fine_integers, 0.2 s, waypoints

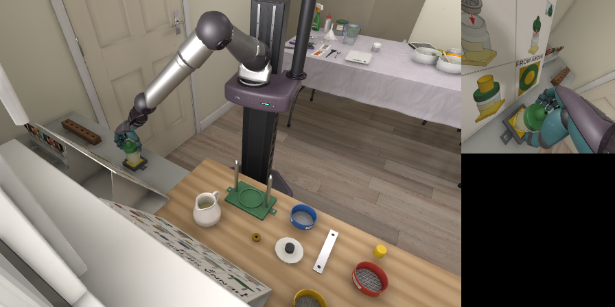R 474 -361 91, -1 2 -100, 17 -99 -2, 61, tips 15 9 125, 21 84 125, 4 85 126, -13 85 122, -28 87 109. Base. Camera 1053 343 771, -69 -31 -66, -41 91 0
47430,-36074,9080,-31111,-2625,160,6097,1520,871,12450,2135,8447,12544,369,8490,12573,-1273,8477,12192,-2766,8668,10937,0,0,0

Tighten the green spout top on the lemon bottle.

47119,-36204,9104,-30406,-7143,157,6070,1514,847,12451,2134,8427,12544,371,8472,12570,-1271,8431,12190,-2758,8666,10938,0,-2,3
